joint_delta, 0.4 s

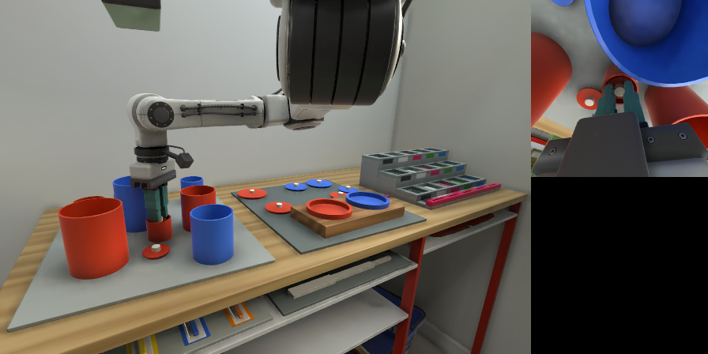R joints 29 80 -99 132 77 -90 48, 688 200 68, 0 0 -100, 83 -56 0, 16. Torso joints 451. Base. Camera 58 180 316, 90 -34 -26, -35 -94 2

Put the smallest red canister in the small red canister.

R500494491496490503498510 B500500500
